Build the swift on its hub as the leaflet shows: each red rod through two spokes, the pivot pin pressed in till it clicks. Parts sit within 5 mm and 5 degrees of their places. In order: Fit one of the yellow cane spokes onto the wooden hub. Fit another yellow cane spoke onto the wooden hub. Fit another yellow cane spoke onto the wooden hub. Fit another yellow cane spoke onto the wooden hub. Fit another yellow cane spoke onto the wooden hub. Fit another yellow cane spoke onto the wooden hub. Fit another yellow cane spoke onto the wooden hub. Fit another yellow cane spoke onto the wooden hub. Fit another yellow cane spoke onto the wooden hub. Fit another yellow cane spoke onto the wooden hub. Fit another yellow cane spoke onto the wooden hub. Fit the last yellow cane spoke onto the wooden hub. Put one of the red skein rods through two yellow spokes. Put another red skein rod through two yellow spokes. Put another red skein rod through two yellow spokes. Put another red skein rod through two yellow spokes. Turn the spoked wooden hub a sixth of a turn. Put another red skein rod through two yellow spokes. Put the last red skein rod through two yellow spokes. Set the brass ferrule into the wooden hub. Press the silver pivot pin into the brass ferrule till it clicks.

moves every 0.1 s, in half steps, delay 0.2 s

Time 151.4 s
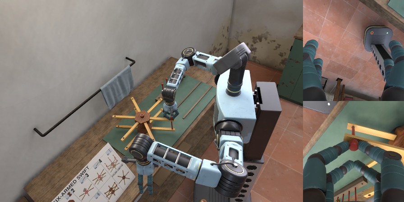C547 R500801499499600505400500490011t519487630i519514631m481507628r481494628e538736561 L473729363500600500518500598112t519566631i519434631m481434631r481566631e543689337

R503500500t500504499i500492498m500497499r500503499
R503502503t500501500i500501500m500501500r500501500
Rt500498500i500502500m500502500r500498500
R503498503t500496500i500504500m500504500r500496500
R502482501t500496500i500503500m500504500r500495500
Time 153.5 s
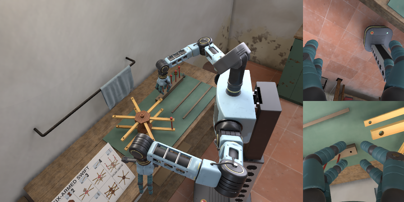C547 R491796554496600504417499444022t519481631i519519631m481519631r481481631e565729576 L473729363500600500518500598112t519566631i519434631m481434631r481566631e543689337

R481520627502470501500
R486522605502476501500
R489518576503482503500
R494512545
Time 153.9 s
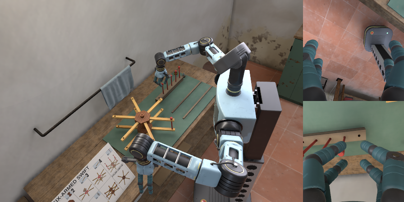C547 R487799576496600503429499429022t519481631i519519631m481520631r481481631e565730576 L473729363500600500518500598112t519566631i519434631m481434631r481566631e543689337

hold
hold
hold
hold
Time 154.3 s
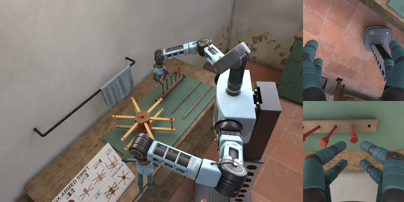C547 R486801587495600504435499424022t519481631i519519631m481520631r481481631e563731575 L473729363500600500518500598112t519566631i519434631m481434631r481566631e543689337

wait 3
R503500497
hold
hold
R501498498
hold
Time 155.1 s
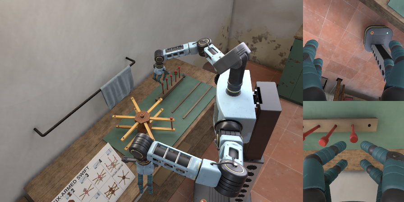C547 R486801586494600504435500424022t519481631i519519631m481520631r481481631e563731575 L473729363500600500518500598112t519566631i519434631m481434631r481566631e543689337

hold
R501516498503500500500
R500532497506500499500
R501540498
R501534498t500505500i500495500m500495500r500505500
R503524500
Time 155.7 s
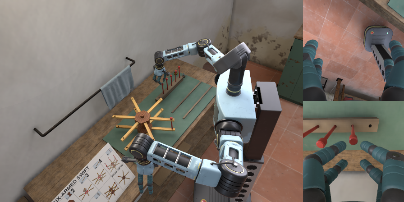C547 R485804586495600506435501424022t519481631i519519631m481520631r481481631e563732575 L473729363500600500518500598112t519566631i519434631m481434631r481566631e543689337

Rt500505500r500505500
Rt500504500i500495500m500495500r500505500
R501502498t500501499i500497499m500498499r500502499
Rt500504498i500492497m500494497r500506497
